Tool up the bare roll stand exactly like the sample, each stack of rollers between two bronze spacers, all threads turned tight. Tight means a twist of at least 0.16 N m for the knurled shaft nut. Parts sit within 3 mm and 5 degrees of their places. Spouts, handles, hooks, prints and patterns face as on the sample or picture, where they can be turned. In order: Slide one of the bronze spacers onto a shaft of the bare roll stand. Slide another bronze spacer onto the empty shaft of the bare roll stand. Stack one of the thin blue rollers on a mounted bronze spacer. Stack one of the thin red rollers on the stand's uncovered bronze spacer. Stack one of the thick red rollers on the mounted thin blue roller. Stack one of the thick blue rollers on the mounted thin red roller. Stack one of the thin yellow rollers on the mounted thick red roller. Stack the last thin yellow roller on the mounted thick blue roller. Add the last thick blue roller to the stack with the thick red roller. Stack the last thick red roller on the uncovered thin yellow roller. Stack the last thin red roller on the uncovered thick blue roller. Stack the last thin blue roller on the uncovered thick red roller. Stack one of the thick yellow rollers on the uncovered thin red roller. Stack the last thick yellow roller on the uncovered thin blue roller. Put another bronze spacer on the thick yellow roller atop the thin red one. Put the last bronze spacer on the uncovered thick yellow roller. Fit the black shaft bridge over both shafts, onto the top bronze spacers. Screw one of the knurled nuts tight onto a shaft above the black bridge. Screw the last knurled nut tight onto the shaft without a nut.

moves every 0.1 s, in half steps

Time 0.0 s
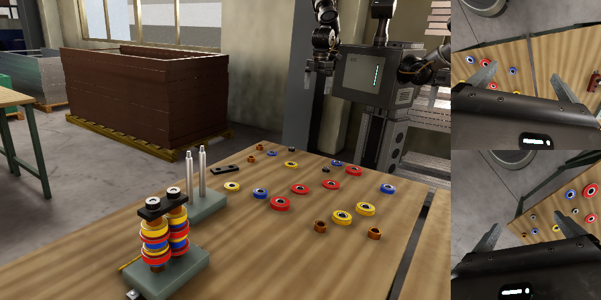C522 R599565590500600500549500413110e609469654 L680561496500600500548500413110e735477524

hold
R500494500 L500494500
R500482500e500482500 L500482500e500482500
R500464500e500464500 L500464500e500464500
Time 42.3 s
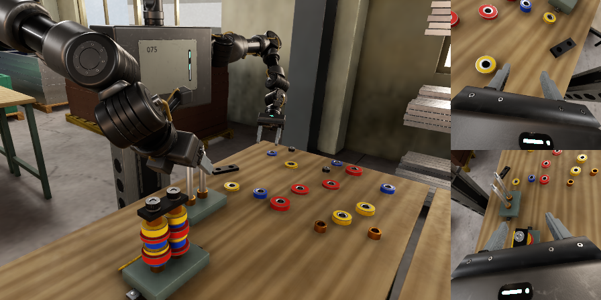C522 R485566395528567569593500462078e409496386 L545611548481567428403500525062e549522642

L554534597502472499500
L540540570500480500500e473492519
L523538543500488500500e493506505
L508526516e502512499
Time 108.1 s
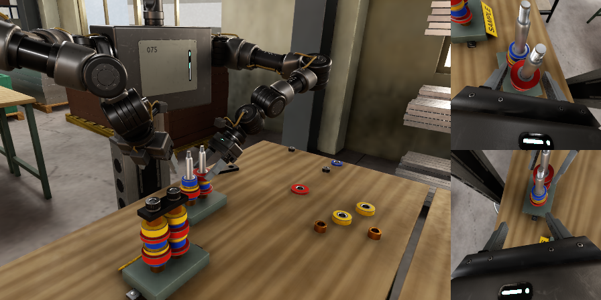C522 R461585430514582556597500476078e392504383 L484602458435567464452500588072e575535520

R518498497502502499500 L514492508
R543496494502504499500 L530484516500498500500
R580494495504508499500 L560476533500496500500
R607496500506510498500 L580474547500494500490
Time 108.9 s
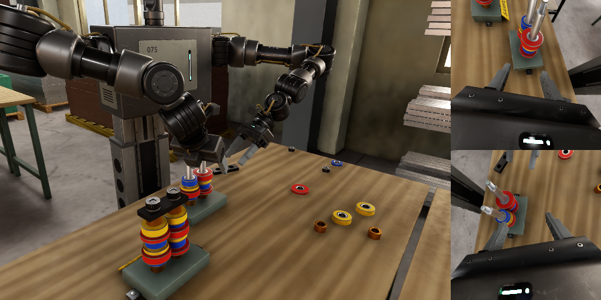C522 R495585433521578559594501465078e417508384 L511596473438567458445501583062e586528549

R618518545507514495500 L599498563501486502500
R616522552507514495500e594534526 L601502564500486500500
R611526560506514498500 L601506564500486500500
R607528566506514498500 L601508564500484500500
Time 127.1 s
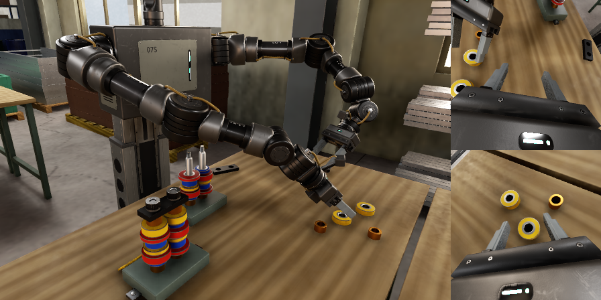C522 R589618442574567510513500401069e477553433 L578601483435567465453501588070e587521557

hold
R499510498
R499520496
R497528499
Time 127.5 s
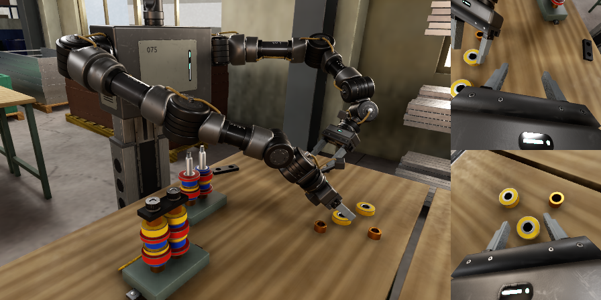C522 R589621442574567510513500401069e478554434 L578601483435567465453500588070e587521557

R500528500498500501500
R500528500
R499522498
R499512498
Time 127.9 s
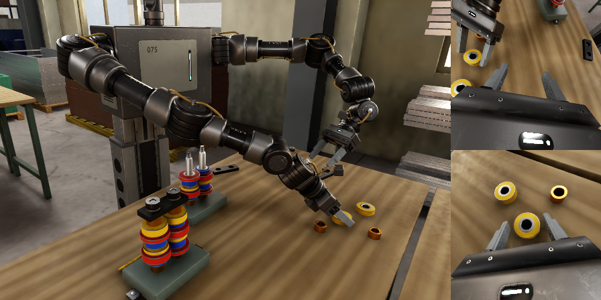C522 R589626442574567509513499401069e479556438 L578601483435567464453501588070e587521557

R499504498
hold
R500500500500500500460
R500498500500500500460
R500498500500500500460
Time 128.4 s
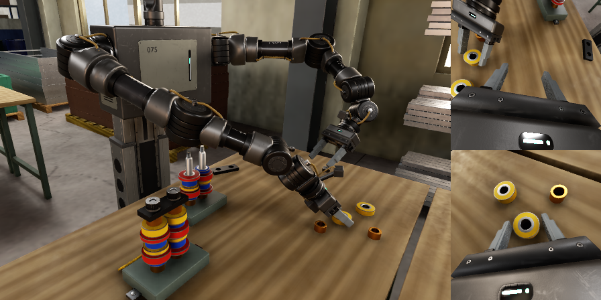C522 R589626442574567509513500401055e479557438 L578601483435567464453501588070e587521557

R500498500500500500460
R499500498500500500490
R498500501500500500490
R498500501500500500490
hold
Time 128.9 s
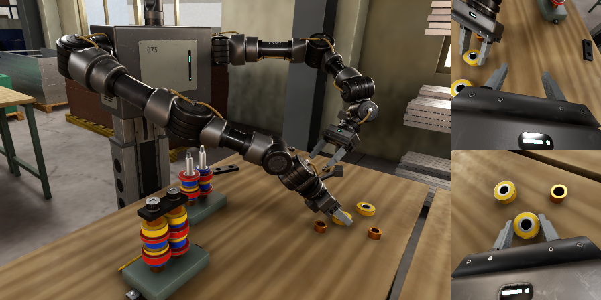C522 R589626442574567509513499401051e479557438 L578601483435567464453500588070e587521557

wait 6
R497500499
hold
hold
hold
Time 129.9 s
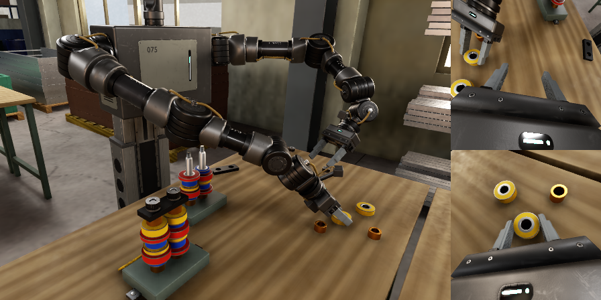C522 R588626442574567509513499401051e478557438 L578601483435567464453501588070e587521557

R496484500 L507502491500494500500
R485464501500496500500 L518504480500488500500
R463438503502488499500 L532508466500478500500
R436426505502478499500 L542510454500472500500
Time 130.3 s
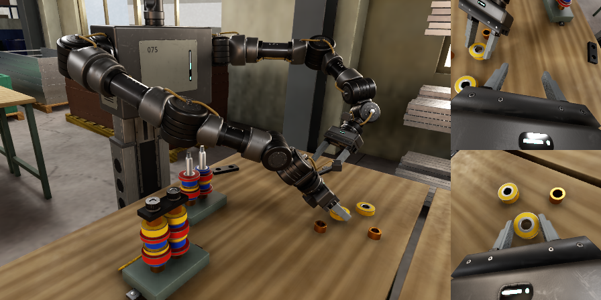C522 R586620442573567511516500401051e475554429 L581602479437567460446500584070e587523556

R412422506502472499500 L550512445500466500500
R400424508500468500500 L552514440500462500500
R397432509500466500500 L554518441500462500500
R395436512500464500500 L557522442500462500500
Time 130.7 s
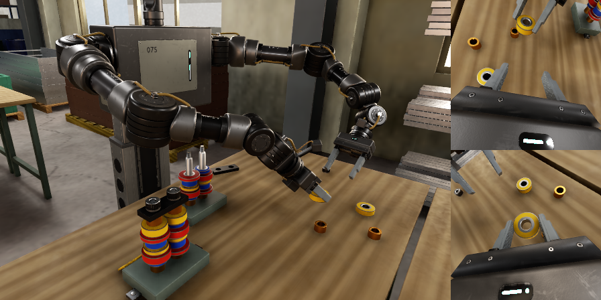C522 R568607443570567525534499406051e461546408 L591605468448567447428500570070e586529553

R391442512502464499500 L559524441499462498500
R390444510502464499500 L559528441499460498500
R388446510502464499500e427452442 L556536444499462498500
R387446511501464502500e425452449 L552544450500464500500
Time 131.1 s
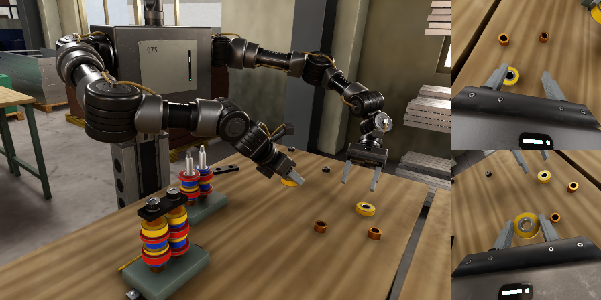C522 R547596445562567541555499416051e446538395 L602611457463567436413500550070e585537547

R385450512501462502500e425456456 L538544464500474500500
R384450510501462502500e427458461 L522538479499486498500
R384452510500462500500 L510524492499494498500
R381450509500462500500
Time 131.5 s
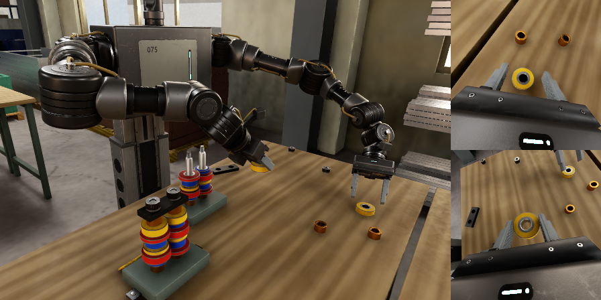C522 R525587447550567554573500432051e432530387 L608618452471567432408500539070e582543541

R381452509502462499500 L500500500
R381454509502462499500
R379458510503462501500
R379458508501462502500
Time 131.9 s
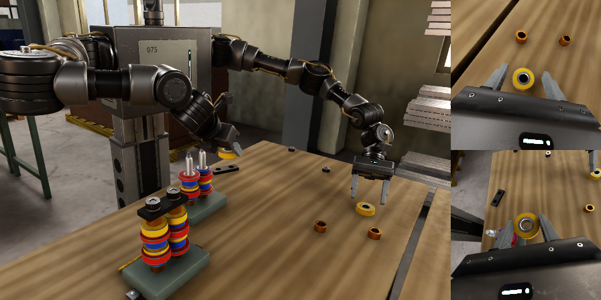C522 R502578449536567565588499452051e417523383 L608618452471567431408500539070e582543541

R381464507501462502500
R387472507500464500500
R412490506502472499500
R439504504502480499500e470492499
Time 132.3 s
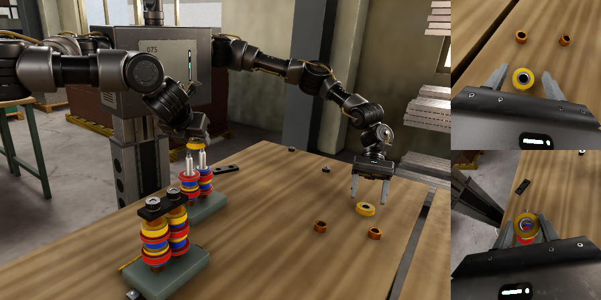C522 R481574450521567571596499472051e405519381 L608618452471567431408500539070e582543541

R473508502
hold
hold
hold
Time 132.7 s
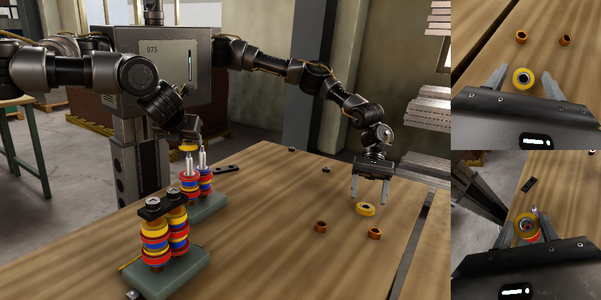C522 R478575450518567572597500477051e404518381 L608618452471567431408500539070e582543541

R498498501
R498504501 L500504500
R498512501 L501514502
R499522503 L499524503
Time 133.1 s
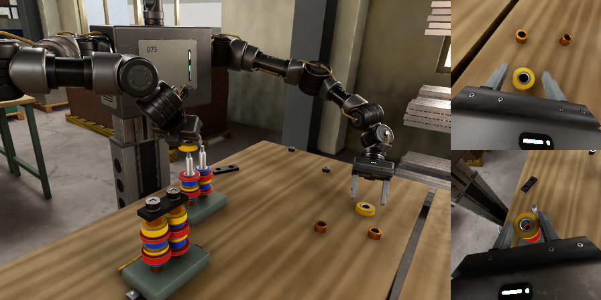C522 R478576450518567572597500476051e404519381 L608619452471567431408500539070e582544541

R499528503 L499528503
R498530501 L500528500
R499530498 L500526500
R499536498 L500516500499498498460
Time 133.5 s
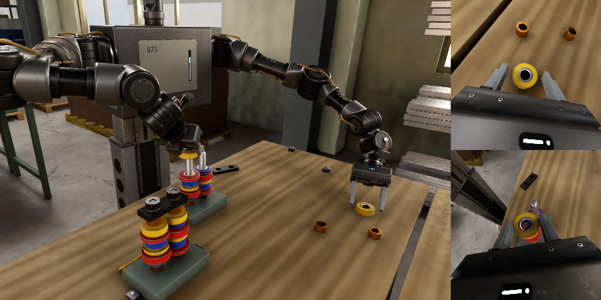C522 R478582450518567572597500476051e404522381 L608625452471567431408500539070e580548539

R500546500 L500506500499500498460
R498550501499500503500 L500502500500500500460
R498544501 L498500501500500500460
R498536501 L498500501500500500490
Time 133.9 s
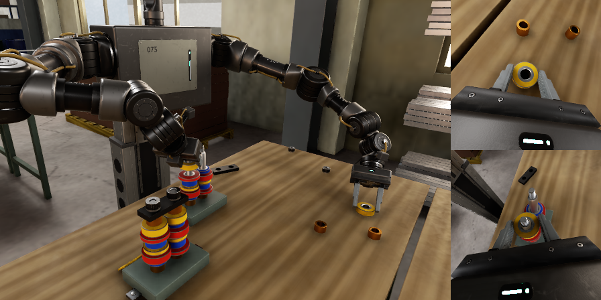C522 R478590450517567572597500476051e406527381 L608626452472567431408500538051e580549539

R498526501500500500500 L498500501500500500490
R498514501500500500513 L498500501500500500490
R498506501500500500500
hold
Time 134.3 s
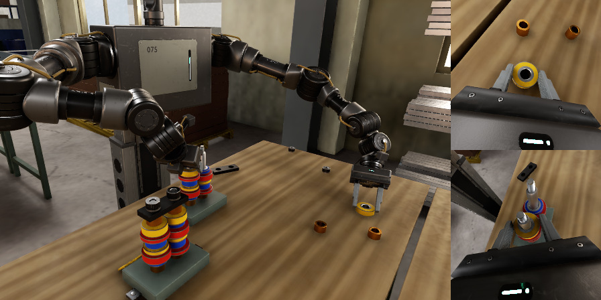C522 R478594450518567572597500476061e407530382 L608626452472567431408501538051e580548539

hold
hold
hold
R500490483 L494484500
R504480464500502500500 L483466500500502500500
